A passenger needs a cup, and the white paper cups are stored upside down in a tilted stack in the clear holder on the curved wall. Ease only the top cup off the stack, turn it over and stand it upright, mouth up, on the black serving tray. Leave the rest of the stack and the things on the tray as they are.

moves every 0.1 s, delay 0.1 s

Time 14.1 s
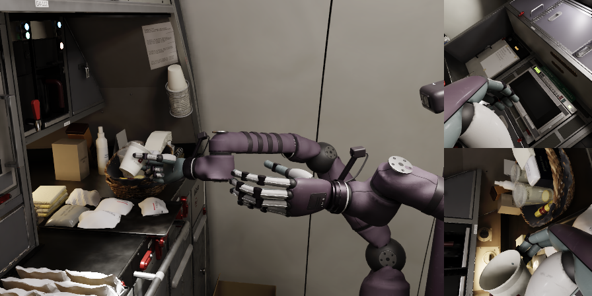C517 R439604552404478480472550582050t515508640i524574641m506573641r491535561l477534555e578611581 L517577456416486552551510585114t515524637i521391641m504391641r487390636l472389618e658614420

R504524487521499485500
R505524488521499485500
R505524490521499485500
R506524491521499485500
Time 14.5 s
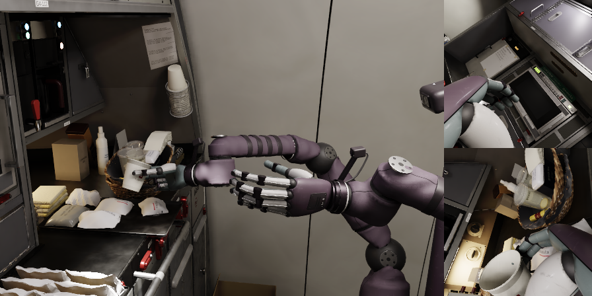C517 R440613547403500476478533592050t515508640i524574641m506573641r491535561l477534555e577611579 L517577456416486552551510585114t515524637i521391641m504391641r487390636l472389618e658614420

R506524492521498486500
R506523494521498486500
R507523494520498487500e496502498
R508524495516499490500
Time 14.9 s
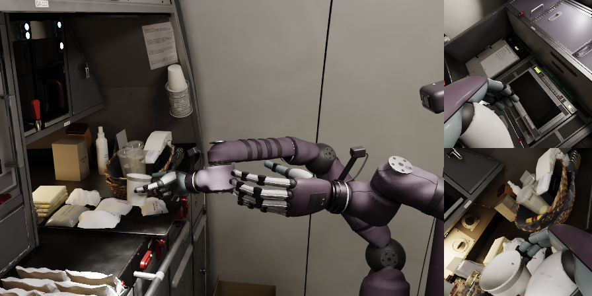C517 R441622545405522477480514597050t515508640i524574641m506573641r491535561l477534555e576611578 L517577456416486552551510585114t515524637i521391641m504391641r487390636l472389618e658614420

R508526497511499493500
R507522499506500497500
R507518501
R505510501
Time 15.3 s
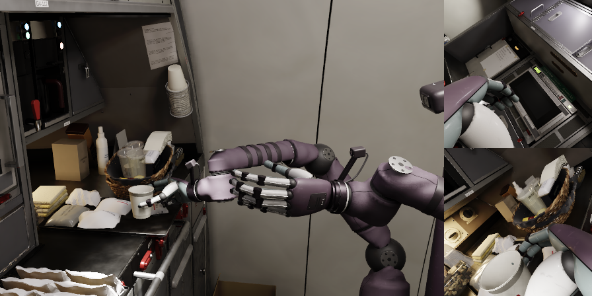C517 R444631543408534480480501598050t515508640i524574641m506573641r491535561l477534555e575611577 L517577456416486552551510585114t515524637i521391641m504391641r487390636l472389618e658614420

hold
Ri500498500m500497499
hold
hold
